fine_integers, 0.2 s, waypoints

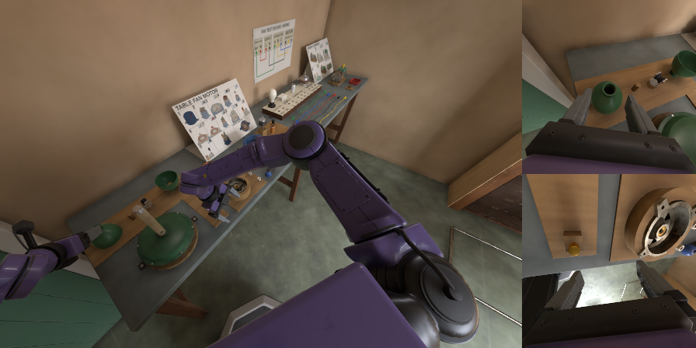R 489 -68 837, -3 -40 -91, 68 -68 28, 94. L 548 386 894, 74 0 -67, 0 -100 0, 60. Base. Camera 121 -32 1432, 60 -27 -75, -41 -91 0
48936,-6814,83747,25661,10008,-2534,9400,54790,38611,89374,-28702,-3,-12718,6047,0,0,0

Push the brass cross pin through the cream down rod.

49481,-3099,84808,27718,9492,-1237,9400,54761,38585,89402,-28700,-7,-12715,6047,0,-2,0
